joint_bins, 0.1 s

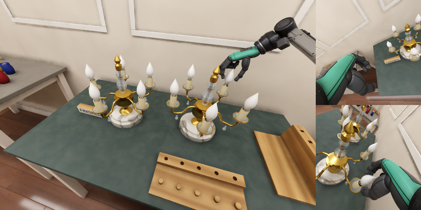R joints 99 60 -72 46 112 -87 -62, 576 -478 254, -2 3 -100, 63 77 1, 41, tips 15 19 125, 24 74 125, 7 74 125, -10 40 66, -21 39 59. L joints 123 61 -74 85 90 -92 14, 536 326 463, 0 0 -100, -98 21 0, 43, tips 15 -18 124, 24 -76 125, 6 -76 125, -10 -40 66, -21 -39 59. Torso joints 218. Base. Head -14 32. Camera 155 -22 517, 73 -21 -65, -24 -97 4

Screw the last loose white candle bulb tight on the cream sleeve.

127 130 129 131 128 130 128 86 128 131 128 128 125 128 128 125 128 128 128 128 128 128 128 128 128 128 128 128 128 128 115 128 128 128 128 128 128 128 128 128 128 128 128 128 128 128 128 128 128 128 128 128
